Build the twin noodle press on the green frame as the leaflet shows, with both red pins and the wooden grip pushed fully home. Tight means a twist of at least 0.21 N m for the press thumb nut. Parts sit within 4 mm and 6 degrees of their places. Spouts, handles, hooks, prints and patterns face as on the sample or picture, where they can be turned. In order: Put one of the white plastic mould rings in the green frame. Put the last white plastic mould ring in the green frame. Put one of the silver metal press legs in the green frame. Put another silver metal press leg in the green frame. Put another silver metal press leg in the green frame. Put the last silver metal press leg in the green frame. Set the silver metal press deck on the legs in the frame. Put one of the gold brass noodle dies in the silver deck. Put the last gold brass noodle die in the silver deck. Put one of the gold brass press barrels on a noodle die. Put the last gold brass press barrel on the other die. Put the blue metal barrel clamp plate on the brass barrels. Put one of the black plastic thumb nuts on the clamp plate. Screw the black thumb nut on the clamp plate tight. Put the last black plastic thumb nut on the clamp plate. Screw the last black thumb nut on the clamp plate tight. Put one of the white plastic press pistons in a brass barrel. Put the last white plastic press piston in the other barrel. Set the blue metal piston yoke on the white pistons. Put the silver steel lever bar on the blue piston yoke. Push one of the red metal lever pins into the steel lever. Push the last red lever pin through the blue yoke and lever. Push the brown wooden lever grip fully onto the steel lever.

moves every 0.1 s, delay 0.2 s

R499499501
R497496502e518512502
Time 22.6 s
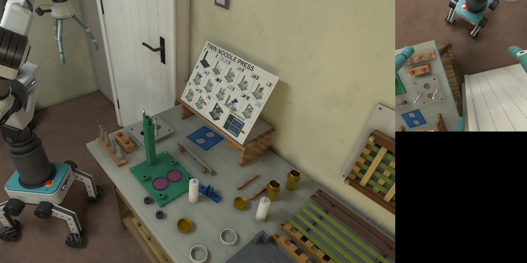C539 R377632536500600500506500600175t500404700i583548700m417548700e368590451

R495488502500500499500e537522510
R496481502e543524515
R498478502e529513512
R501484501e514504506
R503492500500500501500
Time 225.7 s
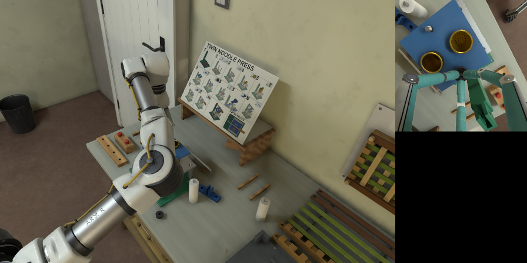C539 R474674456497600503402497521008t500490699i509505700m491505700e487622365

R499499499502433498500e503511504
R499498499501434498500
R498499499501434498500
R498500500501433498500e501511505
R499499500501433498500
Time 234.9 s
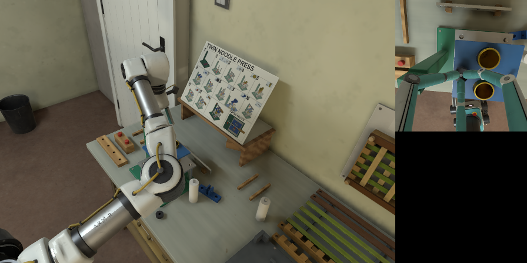C539 R474674456498600503526504403007t500490700i509505699m491505700e489631367

R498508500500511500500
R498507500499528501500e500500501
R499507501498546502500i499501501e500499498
R499507501498559502500t500499500e499496499
R499507500498565502500e500497498
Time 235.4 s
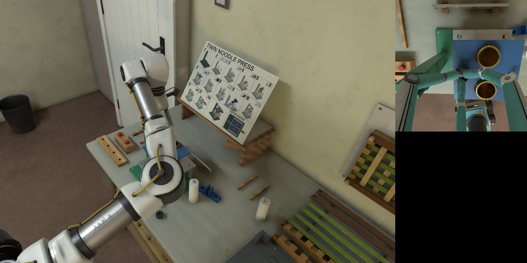C539 R474676456498600504507504400007t500490700i510504699m492505699e489631367

R499507500498567502500t500499500e500496498
R499507500498568503500m498500501e500496498
R499507500498568503500m498501501e500496498
R499507501498568502500i499502502e499496498
R499507500498567502500e500497497
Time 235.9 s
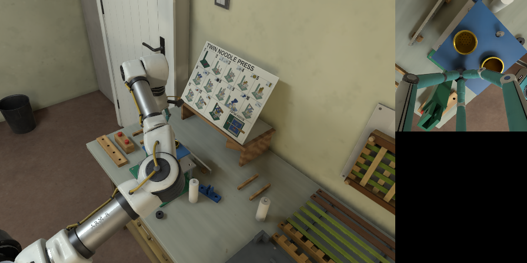C539 R474676456498600503425501434007t500490699i509504699m491505699e489627366

R499507500498567502500e499495498
R499507500499568502500i499503502e500495497
R499507501499568502500i500503502e499494497
R499507501499568502500e499495498
R499507501498568503500t500498501i500504502e498494498
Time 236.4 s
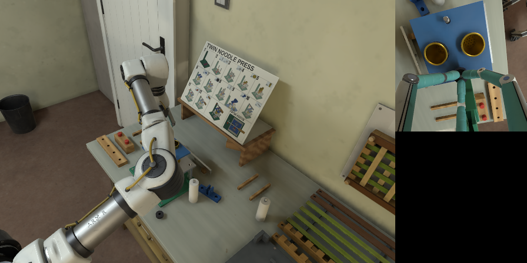C539 R474676456498600503401498515007t500490699i509504699m491505699e488624365

R499507500498568503500e498493497
R499507500498568502500e498493497
R499507500498568502500e497491498
R499507500499568502500t500497502e498491498
R499507500499568502500i501504502e497491498
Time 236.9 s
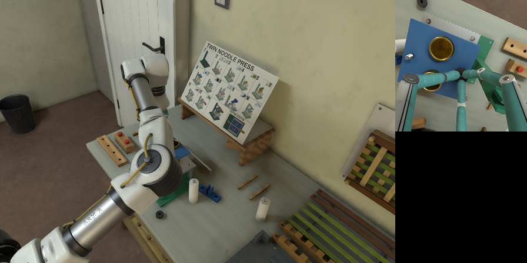C539 R474676456498600503456496590007t500490699i509504699m491506699e486620364

R499508500498567502500i501505501m498499501e495491500
R499508500498567502500e494490500
R499508500498568502500e494490499
R499508500498568502500e494491500
R499508500499568502500t500496501e494490499
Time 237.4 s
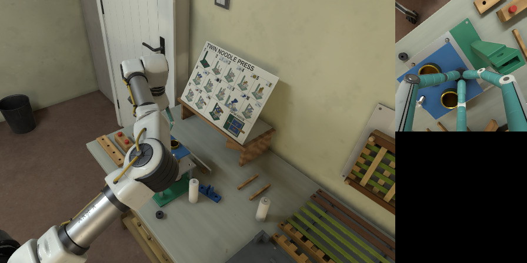C539 R474676456498600503557499582007t500491699i508506700m491506699e483613363

R499508500499568502500e493489499
R499508500498568502500i501503501e491489500
R499507499498567503500t500496502m497499502e491489501
R498507500498567503500i501503501e491490500
R498508500498568502500e489489500
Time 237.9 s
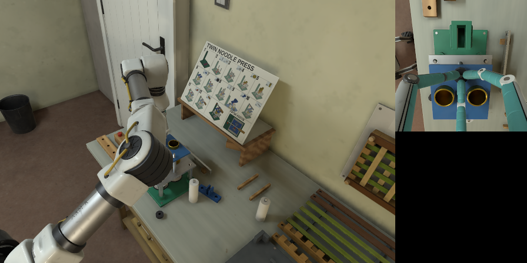C539 R474676456498600504600501509007t500490699i509506699m492505699e480608362

R498507500498565502500t500496501m497499502e488489503
R498502500499547501500
R498497500499526501500i502503502
R498495500500507500500
R498495500500492500500t500501499m496499501
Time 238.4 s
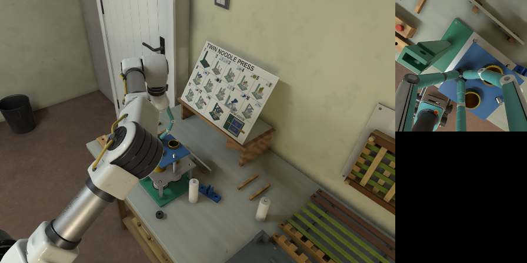C539 R474676456498600503569504428008t500489700i509505699m492505699e475602362

R498496499501472499500t500503499m498500500
R498497499501454499500t500503499i499498499m502501499e510513503
R499499499501441498500
R499499500501436498500i499498499
R498499500501434498500i499499499e511517504
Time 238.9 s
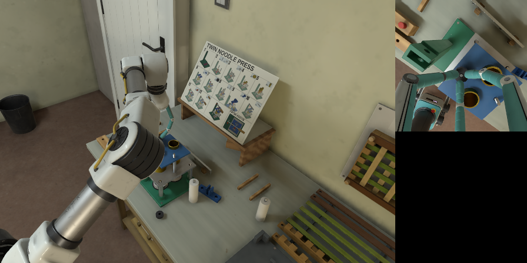C539 R474675456498600503581504441011t500489700i510508701m489505700e476604361

R498499500501433498500
R498499499501433498500
R499500499501433498500e510518504
R499500500501433498500
R498500500502433498500e508515505
